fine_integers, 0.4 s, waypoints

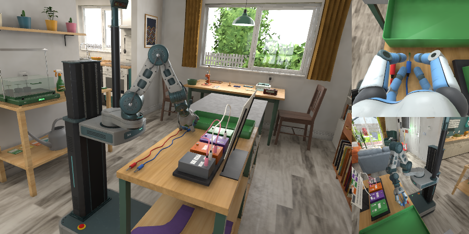R 406 296 36, -2 71 -71, 72 -48 -50, 33, tips 0 -26 157, 25 0 158, 0 26 157, -26 0 157. Base. Camera 899 -949 517, -41 86 -31, 89 45 6
40601,29643,3620,-21930,-9430,-3628,3349,0,-2643,15725,2550,0,15766,0,2606,15712,-2583,0,15734,0,0,0

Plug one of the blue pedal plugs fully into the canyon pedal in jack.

40055,29612,2474,-21927,-9441,-3634,3353,0,-2646,15722,2560,0,15711,0,2648,15734,-2601,0,15745,0,0,-1
